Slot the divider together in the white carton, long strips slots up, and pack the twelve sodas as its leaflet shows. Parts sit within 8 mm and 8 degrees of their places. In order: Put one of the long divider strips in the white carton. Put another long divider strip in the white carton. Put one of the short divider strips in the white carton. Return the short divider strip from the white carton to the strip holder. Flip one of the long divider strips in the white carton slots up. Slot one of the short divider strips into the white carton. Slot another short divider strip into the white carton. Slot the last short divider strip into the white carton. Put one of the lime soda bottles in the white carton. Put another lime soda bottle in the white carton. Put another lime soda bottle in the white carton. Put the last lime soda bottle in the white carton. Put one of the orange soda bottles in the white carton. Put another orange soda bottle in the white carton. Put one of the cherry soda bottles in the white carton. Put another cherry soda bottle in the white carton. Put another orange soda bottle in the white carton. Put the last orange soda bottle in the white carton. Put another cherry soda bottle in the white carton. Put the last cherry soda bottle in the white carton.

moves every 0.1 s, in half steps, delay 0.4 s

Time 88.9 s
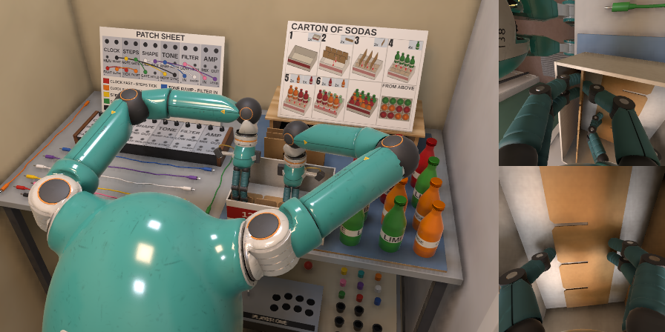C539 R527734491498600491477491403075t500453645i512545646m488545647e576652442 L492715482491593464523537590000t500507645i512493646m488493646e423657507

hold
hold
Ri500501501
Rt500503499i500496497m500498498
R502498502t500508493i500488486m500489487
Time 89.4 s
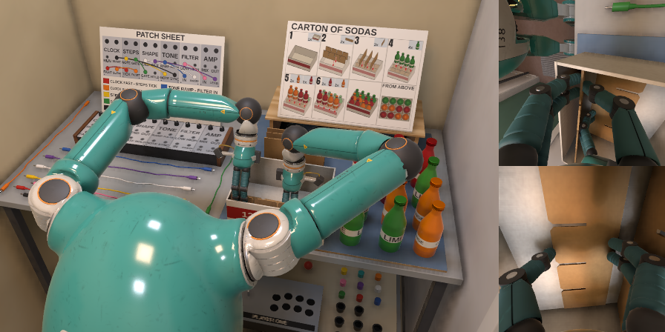C539 R526734487498600491477491403075t500453645i512545646m488545647e577652441 L492715482491593464523537590000t500507645i512493646m488493646e423657507

R503494509t500512487i500487484m500488484
R499494516t500512486i500490488m500490487 L500502500
R494494523t500509491i500490496m500491495 L500504500
R490496523i500490499m500490498
R491498519t500503499i500495500m500493500 L498506498
R496498511t500505500i500495500m500495500 L498508498
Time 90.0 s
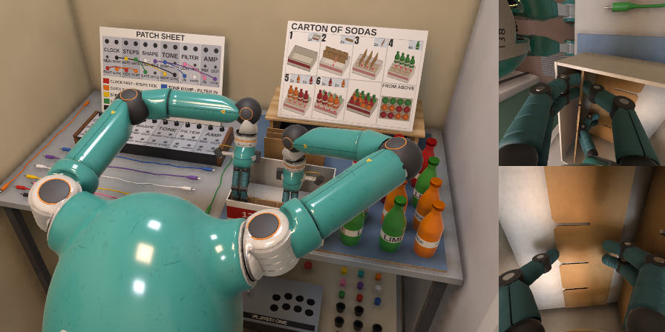C539 R526733488498600491477490403051t500463636i512532633m488532634e576652442 L492715482491593464523537590000t500507645i512494646m488493646e423657507

Rt500506500i500496500m500496500 L498510498
Rt500507500
R500500500 L499512496
Rt500504500m500499500
Rt500500499i500498499m500498499
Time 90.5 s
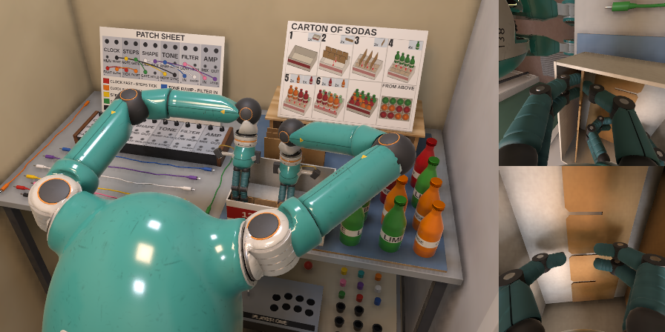C539 R524732492498600491477490403032t500473630i512522631m488522631e574652445 L492715482492593464523537590000t500507645i512493646m488493646e423657507

Rt500500499i500499500m500499500
Rt500501499i500498499m500498499
Rt500501500i500501500m500501500
Rt500501501
Rm500501501
hold
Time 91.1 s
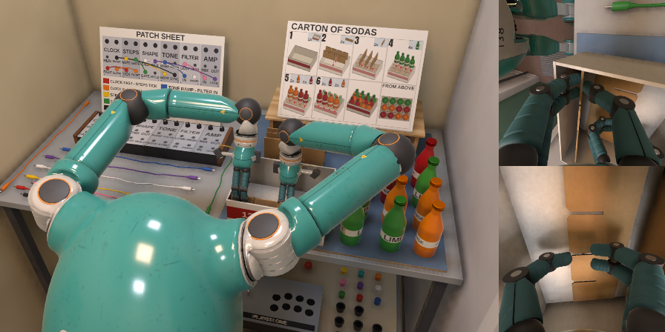C539 R524732492498600491477491403022t500479629i512519630m488519630e574652445 L493715482492593464523537590000t500507645i512493646m488493646e423657507

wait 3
R503508505496502501500
R505518507491502503500
R505522507491502503500
R505520507493502503500
R503516505
R502514502
hold
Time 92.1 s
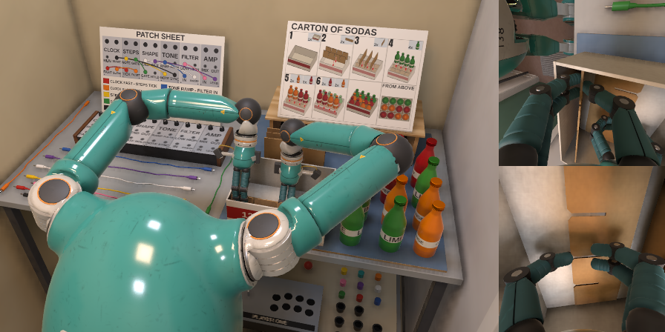C539 R525735493496599486476486404022t500480630i512519630m488519631e573654447 L493715482492593464523537590000t500507645i512493646m488493646e423657507

R500502500
hold
hold
hold
R500502500
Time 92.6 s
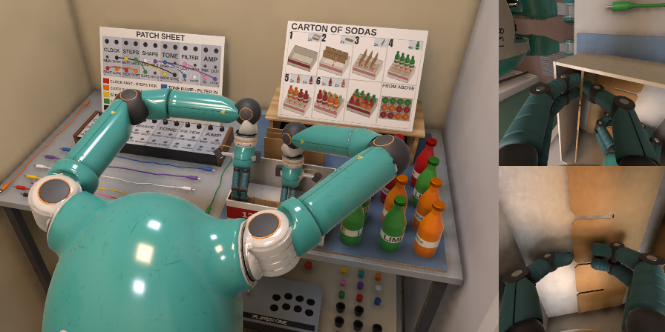C539 R525738494496599485475484404022t500480630i512519630m488519631e573655448 L493715482492593464523537590000t500507645i512493646m488493646e423657507

hold
R500502500
hold
hold
R500502500
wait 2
R499502496
R498502489
R497502485
R497500483
R495500483
R495500483
R497498483
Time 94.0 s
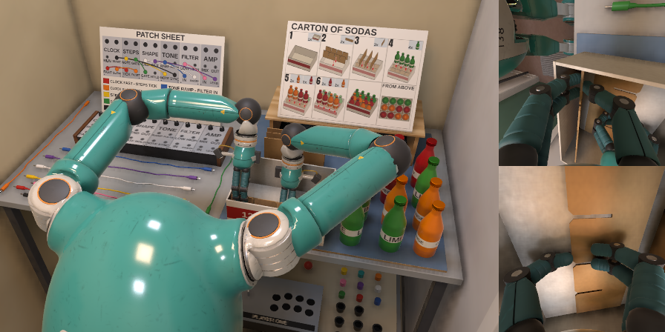C539 R525738492496599485475484404022t500480629i512519630m488519631e573655447 L493715482492593464523537590000t500507645i512493646m488493646e423657507

R497498483
R496500487
hold
hold
hold
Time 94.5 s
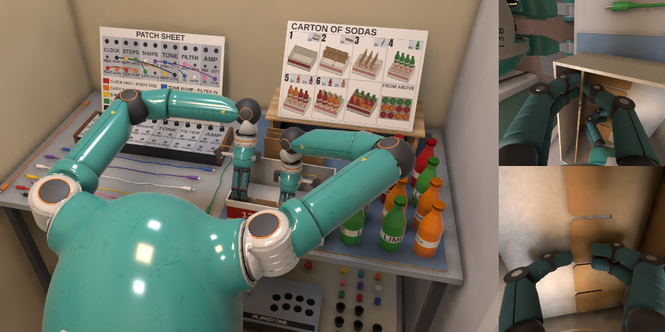C539 R524738487496599485475484404022t500480630i512519630m488519631e575655445 L493715482492593464523537590000t500507645i512494646m488493646e423657507

R500498498t500502499
R500496498498500498500
R498492500
R498488500
R500484498498500502500t500502499
R501482496t500502499
